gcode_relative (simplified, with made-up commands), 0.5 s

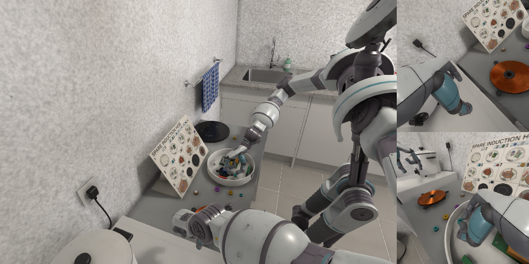R 463 21 829, -20 59 -78, 91 41 8, 1, tips 25 41 133, 27 70 136, 9 55 81. L 522 501 955, 1 0 -100, -95 31 -1, 50, tips 21 -10 153, 21 -106 155, 8 -54 93. Base. Camera 301 879 1702, 33 -76 -56, -93 -37 -4

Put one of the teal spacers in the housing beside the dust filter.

T1 G91 G1 X-0.2 Y-0.1 Z-6.9 A0.0 B0.0 C0.0 S0.0
T1 M100 (thumb) -1.5 -0.6 1.4
T2 G91 G1 X0.0 Y0.0 Z0.0 A0.0 B0.0 C0.0 S49.4
